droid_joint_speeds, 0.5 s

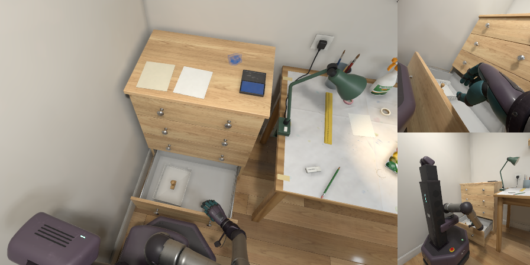R joints 101 77 38 107 24 62 -140, 322 -143 232, 35 60 -72, 49 53 69, 24, tips 15 27 124, 20 66 125, 4 66 125, -12 66 122, -27 69 110. Torso joints 190. Camera -17 -181 1608, 51 11 -86, 21 -98 0

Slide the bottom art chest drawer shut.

[0.06, 0.03, -0.59, -0.13, 0.46, 0.22, -0.46, 0.75, 0.000, 0.000, 0.000, 0.000, 0.000, 0.000, 0.000, 0.000, 0.000, 0.000, 0.000, 0.000, 0.000, 0.000, 0.000, -0.001]
